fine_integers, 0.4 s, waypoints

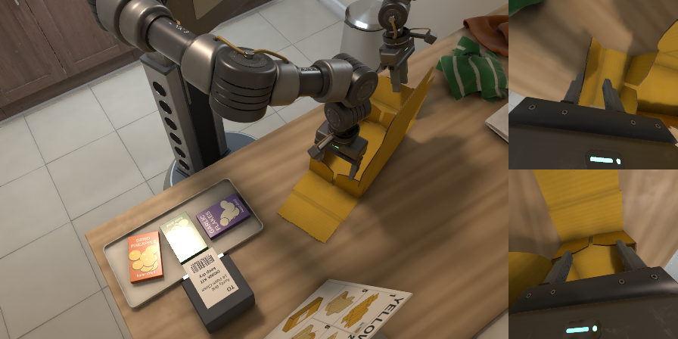R 557 -116 944, 0 0 -100, -100 -1 0, 81. L 552 228 940, 36 -8 -93, 2 -99 10, 36. Base. Camera 789 -678 1825, -37 41 -83, 79 61 -5
55697,-11619,94424,-22283,22144,-79,8055,55236,22793,94046,29950,572,5632,3627,0,0,0

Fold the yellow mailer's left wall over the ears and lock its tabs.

55612,-11691,93320,-22265,22149,-47,8091,55329,25429,96223,29927,481,5577,3574,-3,0,-7
